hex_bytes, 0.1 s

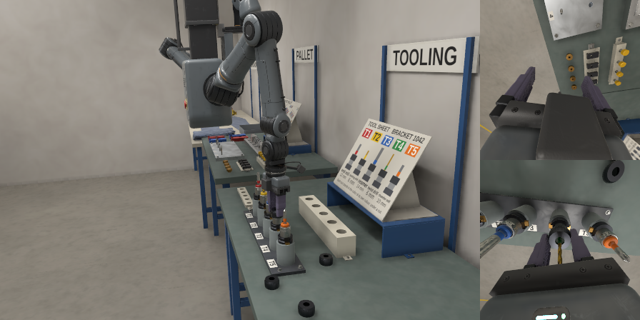R 95 479 1186, -1 100 0, 43 0 -90, 41. L -156 337 2257, 0 100 0, 97 0 -24, 94. Base. Camera 1446, -1 25 97, 100 5 0

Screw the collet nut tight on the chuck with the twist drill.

8007FF8007F180AA86FD5800800800800800800000800800800
